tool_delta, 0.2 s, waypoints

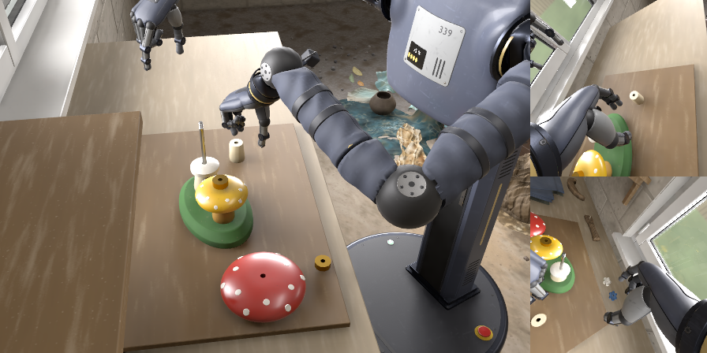R -208 517 1004, 0 100 0, -64 0 -77, 47, tips 15 4 125, 15 90 126, 6 43 74, -10 40 66, -22 39 59. L -40 657 928, 1 100 0, 72 -1 -69, 54, tips 15 -12 124, 23 -81 125, 6 -81 126, -10 -40 66, -21 -39 59. Base. Camera 793, -1 64 77, 100 1 0

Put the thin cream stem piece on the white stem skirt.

R500500500t500499500i500501500m500500500r500500500l500500500 L517459522501500512501t500500500i500500500m499499500r500500499l500500499 B500500500
